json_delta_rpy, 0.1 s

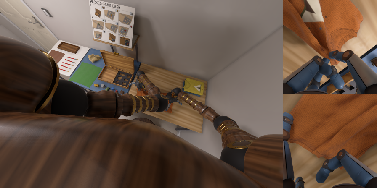R 517 -194 29, 0 0 -100, 100 -2 0, 195, tips 0 -126 172, -26 0 114, 0 136 163, -145 0 158. L 538 177 83, -5 0 -100, -100 2 5, 2, tips 0 9 177, -26 0 114, 1 -13 179, -140 0 160. Base. Head 18 69. Camera 90 15 1127, 34 12 -93, 31 -95 0

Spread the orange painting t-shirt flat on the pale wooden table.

{"right": {"position": {"x": 1.2, "y": -0.3, "z": 4.4}}, "left": {"grip": 0.00}}
